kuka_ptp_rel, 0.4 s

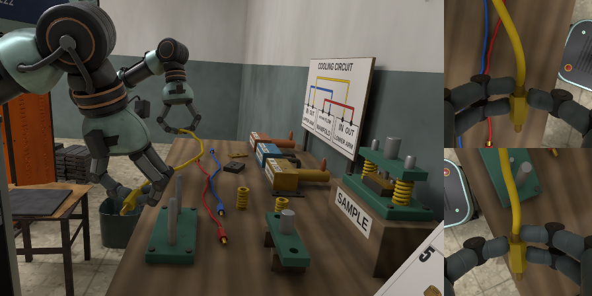R joints 0 14 121 31 -106 23, 430 -221 136, 18 27 -95, 97 -18 14, 11, tips 0 -16 129, 12 9 130, -12 13 129. L joints -8 15 130 30 -106 33, 385 214 137, 20 -25 -95, -94 -31 -11, 11, tips 0 16 129, 12 -10 130, -12 -13 130. Torso joints 786. Base. Camera 590 -625 339, -10 96 -26, 99 12 7

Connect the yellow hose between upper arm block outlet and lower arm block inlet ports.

R: PTP_REL {A1 -3.51, A2 11.96, A3 5.61, A4 16.80, A5 16.23, A6 15.77}
R: GRIP(0.0)
L: PTP_REL {A1 -2.47, A2 13.46, A3 4.44, A4 15.48, A5 17.62, A6 15.68}
L: GRIP(0.0)
